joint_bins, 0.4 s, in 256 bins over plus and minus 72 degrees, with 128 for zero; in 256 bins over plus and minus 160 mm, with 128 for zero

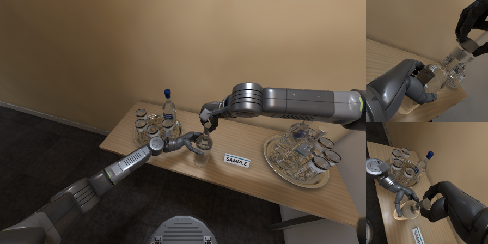R joints 95 46 -96 124 59 -66 62, 426 -99 292, 0 0 -100, 92 40 0, 24, tips 16 27 124, 24 65 125, 7 66 125, -10 43 56, -22 42 51. L joints 32 21 -57 82 111 -28 3, 424 -100 149, -36 -89 -27, -93 38 0, 65, tips 16 -7 124, 22 -86 125, 5 -87 125, -12 -87 121, -25 -84 109. Torso joints 348. Base. Head 0 47. Camera 73 0 700, 68 0 -74, 0 -100 0

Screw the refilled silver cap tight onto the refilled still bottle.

128 103 130 122 128 74 204 25 128 128 128 128 128 128 128 128 128 128 128 128 128 128 128 129 129 127 129 127 129 130 132 128 128 128 128 128 128 128 128 128 129 129 128 127 129 128 125 128 128 128 128 128
